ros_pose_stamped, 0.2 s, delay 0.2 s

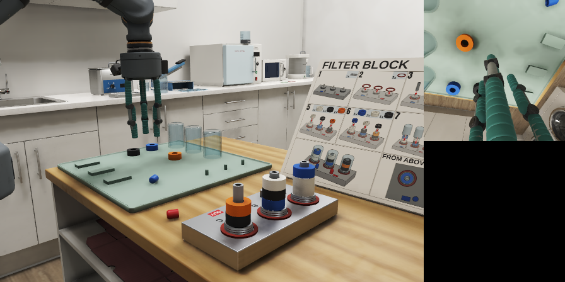R 504 112 93, 0 -1 -100, -50 -86 1, 48. Base. Camera 40 -687 267, 64 74 -22, 75 -66 -2
pose: {position: {x: 0.5039, y: 0.1116, z: 0.0928}, orientation: {x: 0.965, y: -0.261, z: 0.002, w: 0.006}}
gripper: {position: 0.0483}
base: {forward: 0.0000, left: 0.0000, turn_left: 0.000}

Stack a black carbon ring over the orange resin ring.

pose: {position: {x: 0.5132, y: 0.1973, z: 0.0762}, orientation: {x: 0.966, y: -0.260, z: 0.003, w: 0.003}}
